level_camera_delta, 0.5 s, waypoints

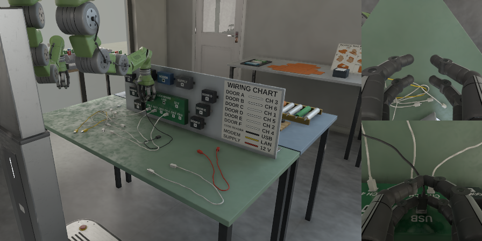R -193 522 1611, 2 100 3, -80 0 60, 0, tips 18 -2 146, 18 7 146, -18 14 145, -18 -12 145. L -715 479 1756, 0 100 0, -6 0 100, 24, tips 19 20 147, 18 -20 147, -18 -20 146, -18 20 146. Base. Camera 665, 0 37 93, 100 0 0

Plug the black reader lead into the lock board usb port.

R509498509504501497501t500532475i500455462m500456469r500542469 L500500500500500500501t500500500i500501500m500500500r500501500 B500500500
